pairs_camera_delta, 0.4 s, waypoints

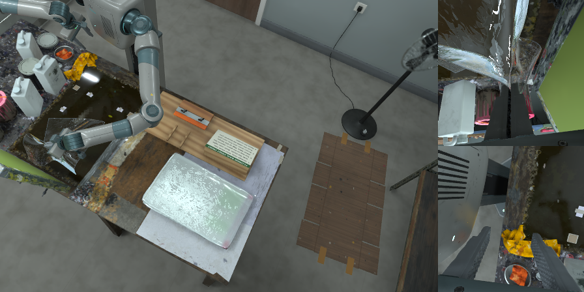R -674 -536 1652, 5 16 99, -45 88 -12, 65. L -784 -3 1494, -75 7 66, -32 83 -45, 2. Base. Camera 1579, 11 -45 -88

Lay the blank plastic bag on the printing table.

R: position x=+0 y=+0 z=+0 | L: position x=-1 y=+20 z=+97 rotation rx=-0.3 ry=-0.2 rz=-0.3 grip=+3 | base forward=+0 left=+0 turn_left=+0.0
